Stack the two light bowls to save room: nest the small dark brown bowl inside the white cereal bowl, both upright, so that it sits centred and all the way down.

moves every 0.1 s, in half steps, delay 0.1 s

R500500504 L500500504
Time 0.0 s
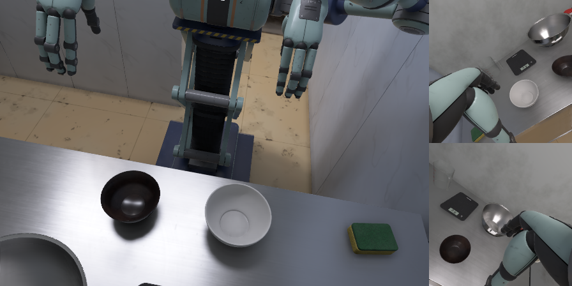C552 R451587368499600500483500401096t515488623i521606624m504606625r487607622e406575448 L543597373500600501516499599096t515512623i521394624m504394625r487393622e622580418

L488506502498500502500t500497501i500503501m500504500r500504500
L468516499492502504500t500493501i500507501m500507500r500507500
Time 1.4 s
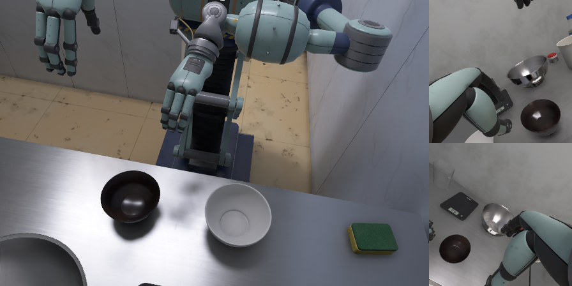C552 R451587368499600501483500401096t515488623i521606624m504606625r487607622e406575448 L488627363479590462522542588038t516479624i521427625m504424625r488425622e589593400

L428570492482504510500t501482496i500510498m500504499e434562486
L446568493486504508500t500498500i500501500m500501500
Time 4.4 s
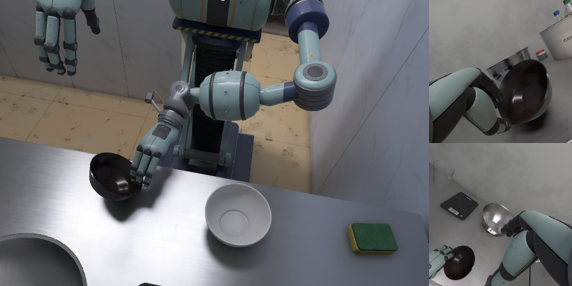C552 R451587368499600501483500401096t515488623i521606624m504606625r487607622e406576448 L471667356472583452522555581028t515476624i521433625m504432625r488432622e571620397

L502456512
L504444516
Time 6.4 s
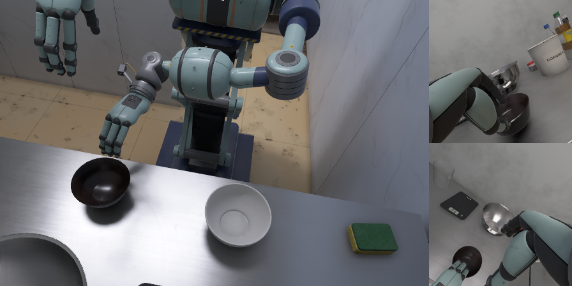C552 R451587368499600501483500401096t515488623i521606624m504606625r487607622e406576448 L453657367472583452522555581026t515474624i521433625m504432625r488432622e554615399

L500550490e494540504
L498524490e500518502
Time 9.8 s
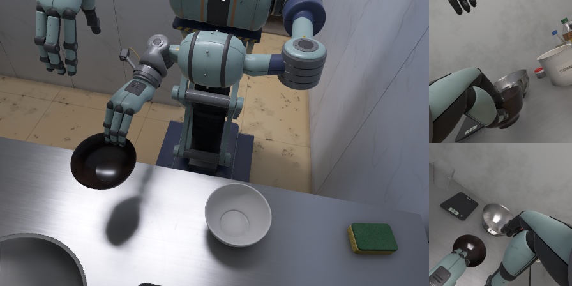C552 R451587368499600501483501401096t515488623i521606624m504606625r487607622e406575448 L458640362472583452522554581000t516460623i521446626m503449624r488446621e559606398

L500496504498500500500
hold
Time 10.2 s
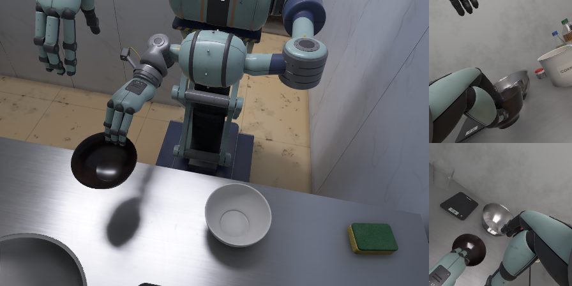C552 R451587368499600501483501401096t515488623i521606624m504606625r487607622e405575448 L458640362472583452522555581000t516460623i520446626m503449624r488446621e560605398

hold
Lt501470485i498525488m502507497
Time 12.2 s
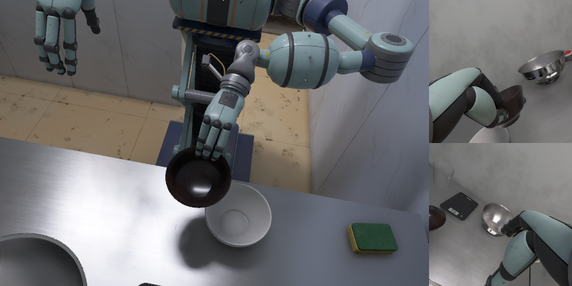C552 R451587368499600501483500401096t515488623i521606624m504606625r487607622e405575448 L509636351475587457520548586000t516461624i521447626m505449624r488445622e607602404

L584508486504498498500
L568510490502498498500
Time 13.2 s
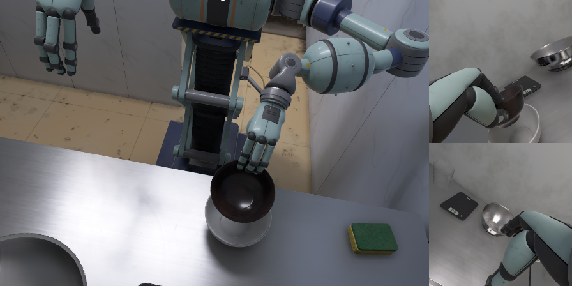C552 R451587368499600501483500401096t515488623i521606624m504606625r487607622e406575448 L529639347477589460519544588000t516461624i521447626m504449624r487445622e626605414

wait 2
L500512502500500502500
L502530500
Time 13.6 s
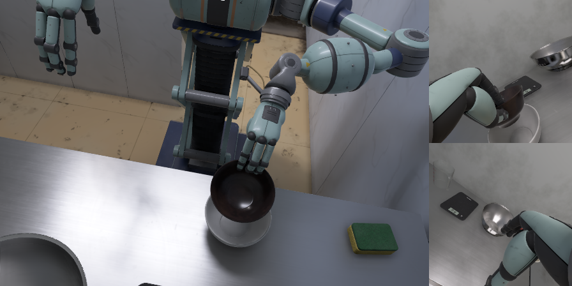C552 R451587368499600501483501401096t515488623i521606624m504606625r487607622e406575448 L529639347477589460519544588000t516461624i521447626m503449624r487445622e626604414

L504544498498500502500
L504550498498500504500e492532492
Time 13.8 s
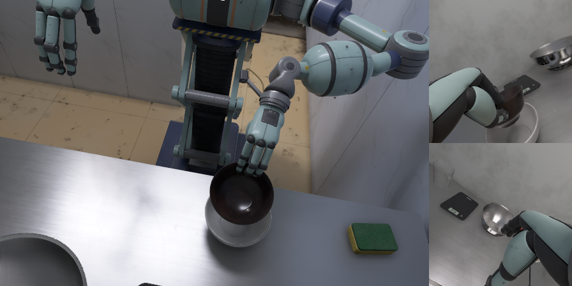C552 R451587368499600501483500401096t515488623i521606624m504606625r487607622e406575448 L529643347476589460519544588000t516461624i521447626m503449624r487445622e626607413

L502550502e492526492
L500542502
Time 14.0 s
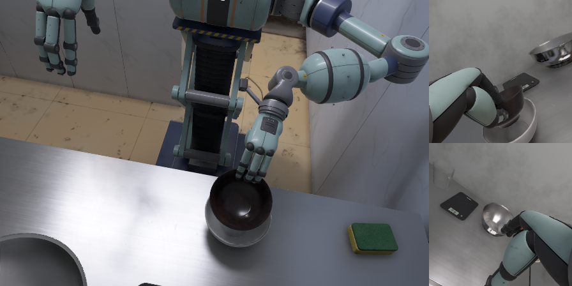C552 R451587368499600501483501401096t515488623i521606624m504606625r487607622e406575448 L529648346475588460518545588000t516461624i521447626m503449624r487445622e626610413

L500534500
L500528498
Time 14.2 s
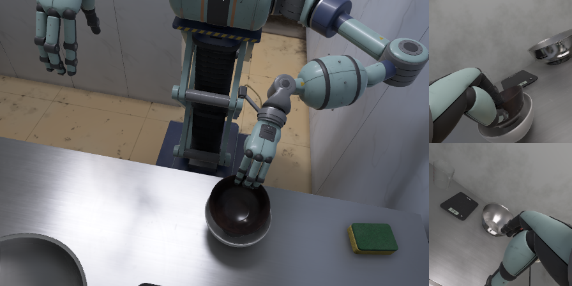C552 R451587368499600501483500401096t515488623i521606624m504606625r487607622e405575448 L529653346474588460518545588000t516461624i521447626m503449624r487445622e626612413

L500518498
L500510500
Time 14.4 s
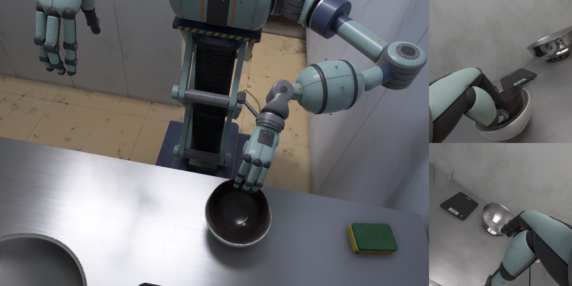C552 R451587368499600501483500401096t515488623i521606624m504606625r487607622e405575448 L529657345474588460518545588000t516461624i521447626m503449624r487445622e626614413

L500502502
hold
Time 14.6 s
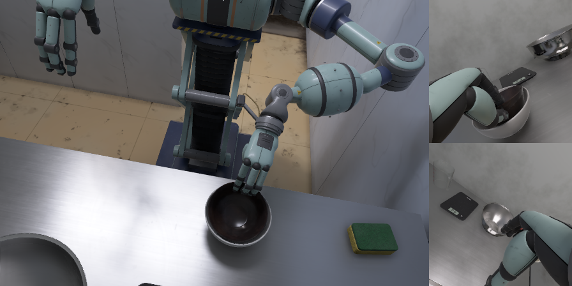C552 R451587368499600501483501401096t515488623i521606624m504606625r487607622e405575448 L529658345474588460518545588000t516461624i521447626m503449624r487445622e626615413

hold
L500500502t499484494i498513494m501502499r501503499
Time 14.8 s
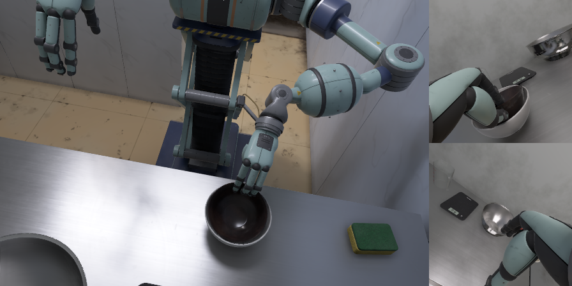C552 R451587368499600501483500401096t515488623i521606624m504606625r487607622e405575448 L529659345474588460518545588000t516461624i521447626m503449624r487445622e626615413

Lt500499500i500501500m500501500r500501500
L500500504t500501500i501500500m500499500r500499500
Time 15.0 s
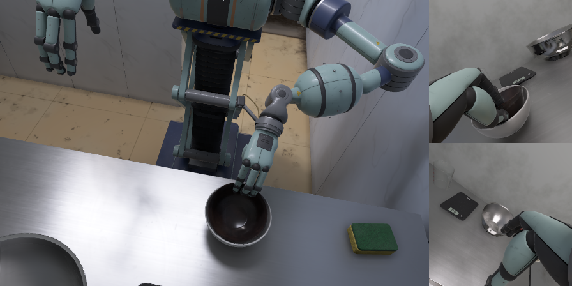C552 R451587368499600501483500401096t515488623i521606624m504606625r487607622e405575448 L529659345475588460518545588000t516462624i520447626m504448624r487445622e626615413

L500500504i501500500
Lt500501499i500500499m500499499r500498500
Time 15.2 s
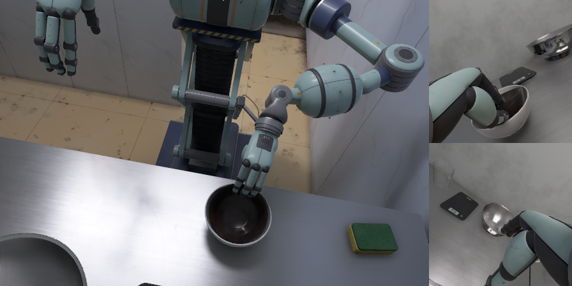C552 R451587368499600501483501401096t515488623i521606624m504606625r487607622e405575448 L529659345474588460518545587001t516463624i522445627m504448625r487445622e626615413

L502502504m500498500r500498500
L500500504t500506500i500495500m500494500r500495500
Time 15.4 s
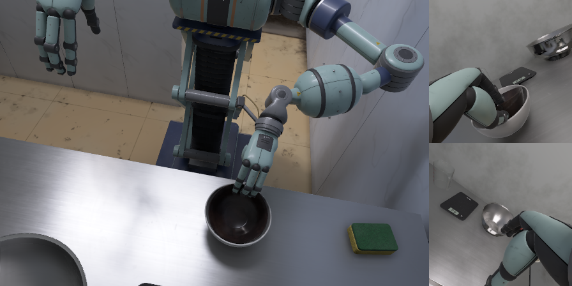C552 R451587368499600501483500401096t515488623i521606624m504606625r487607622e405575448 L529659345474588460518545587002t516462623i521444627m504447624r487444622e626615413

L500496504t499509501i500491499m500492500r500495500
L500492506t499511502i500493499m500494501
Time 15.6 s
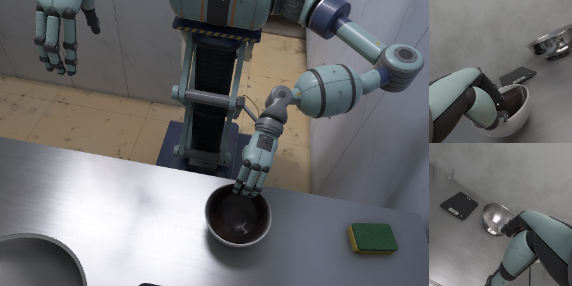C552 R451587368499600501483500401096t515488623i521606624m504606625r487607622e405575448 L529659345474588460518545587005t516463623i521442626m504443624r487441622e626616413

L500488510t499510502i500498499
L500484514t499509502
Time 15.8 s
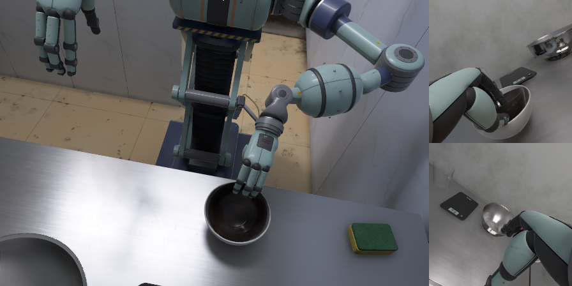C552 R451587368499600501483501401096t515488623i521606624m504606625r487607622e405575448 L529658345475588460518545587014t515467623i521437625m504439625r487439622e626615413

L500482518i500502500
L503482520
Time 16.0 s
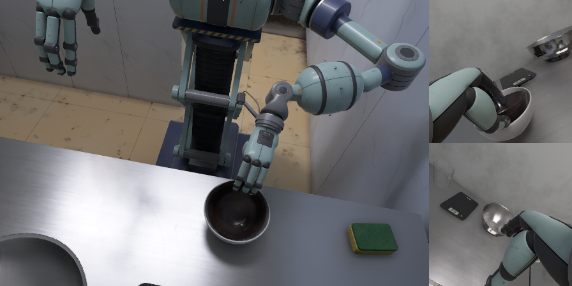C552 R451587368499600501483501401096t515488623i521606624m504606625r487607622e405575448 L529657346474588460518545587018t515472624i521438625m504439625r487438622e626615413

L502480518t500501500
L502484512t500495500
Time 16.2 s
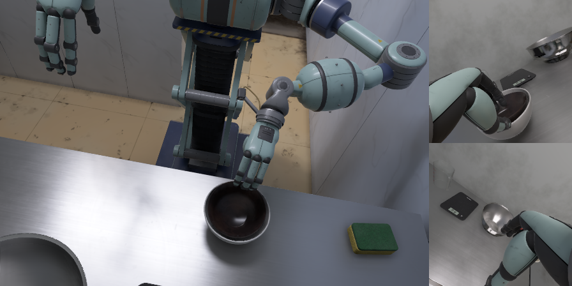C552 R451587368499600501483500401096t515488623i521606624m504606625r487607622e405575448 L530655348474588460518545587021t514475625i521439625m504439625r487438622e627614414

Lt500493500
hold
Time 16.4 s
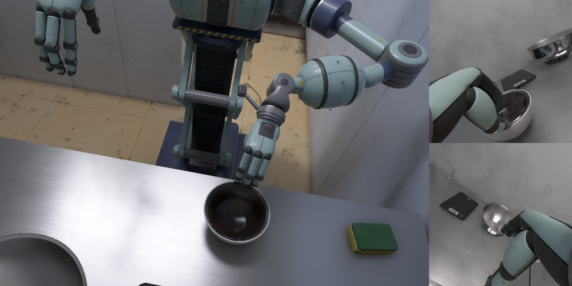C552 R451587368499600501483500401096t515488623i521606624m504606625r487607622e405575448 L530654349475588460518545587019t515473625i521439625m504439625r487438622e627613414

Lt500496499
L500496504t500500499i500499500m500498500r500498500
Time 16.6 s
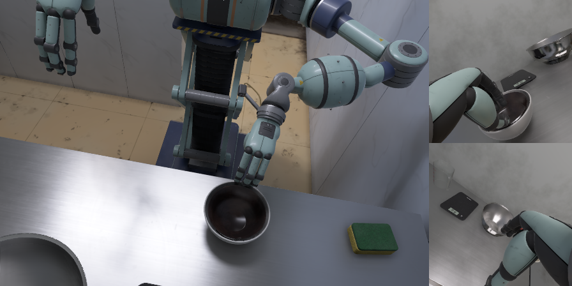C552 R451587368499600501483500401096t515488623i521606624m504606625r487607622e405575448 L530654349475588460518545587015t515469625i521439625m504439625r487438622e627613414

L500484510t500504500i500495500m500495500r500495500e490490492
L500466518t500508500i500492500m500492500r500492500e492482496
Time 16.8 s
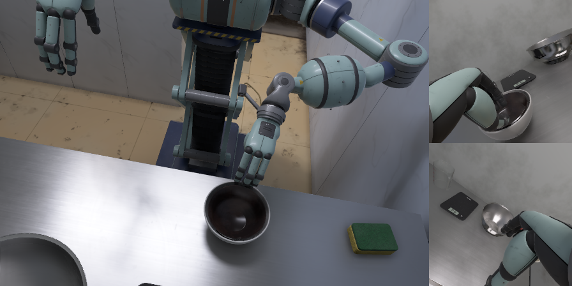C552 R451587368499600501483501401096t515488623i521606624m504606625r487607622e405575448 L530653349474588460518545587015t515468624i521438625m504438625r487437622e627613414

L501448524t500511500i500489500m500490500r500490500e498478498
L503440532t500512500i500489500m500489500r500489500e496472500
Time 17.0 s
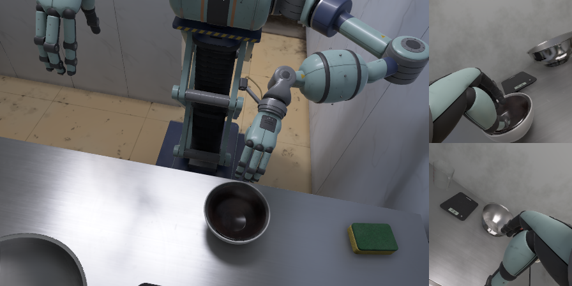C552 R451587368499600501483501401096t515488623i521606624m504606625r487607622e405575448 L530649351474588460518545587025t515473625i521433625m504433625r487432622e628610414

L501426532t500512500i500489500m500489500r500489500
L503436534t500512500i500489500m500489500r500489500
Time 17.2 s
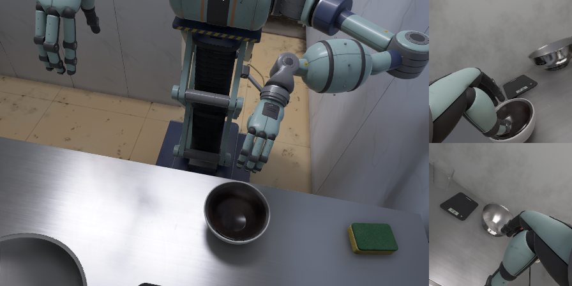C552 R451587368499600501483500401096t515488623i521606624m504606625r487607622e406575448 L530642354474588460518545587040t515480624i521426625m503426625r487425622e629607415

L503442526t501511500i500489500m501489500r500489500
L501460520t501511500i500489500m501489500r500489500
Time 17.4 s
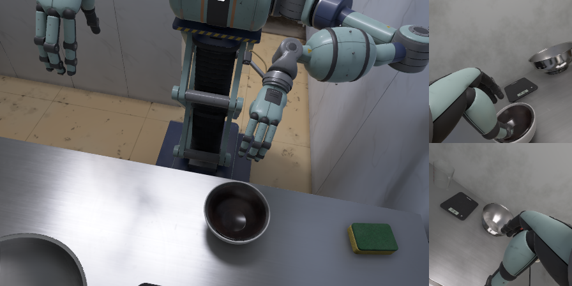C552 R451587368499600501483501401096t515488623i521606624m504606625r487607622e406576448 L530634357474588460518545587054t514488625i521419625m504419626r487418622e629604416

L500478512t500511500i500489500m500489500r500489500
Lt500512500i500489500m500489500r500489500
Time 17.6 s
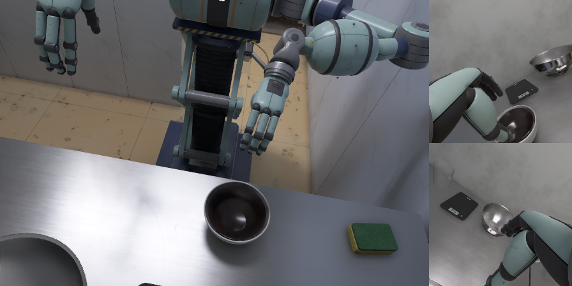C552 R451587368499600501483500401096t515488623i521606624m504606625r487607622e406576448 L530631359474588460518545587067t515494625i521412626m504412626r487411622e630602417

Lt500512500i500490500m500489500r500489499
Lt500511499i499493500m500489500r500489499
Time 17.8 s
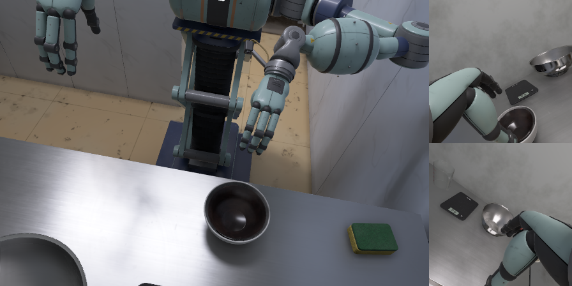C552 R451587368499600501483500401096t515488623i521606624m504606625r487607622e406576448 L530631359474588460518545587082t515502625i521404626m504405626r487404622e630601417

L500498504t500508498i499494499m500491499r500491500
Li500494499
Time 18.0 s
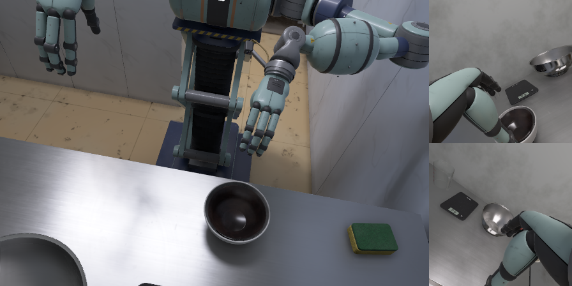C552 R451587368499600501483500401096t515488623i521606624m504606625r487607622e406576448 L530631359474588460518545587095t515509624i521399625m504398626r487397621e630601417

Lm500497500
hold
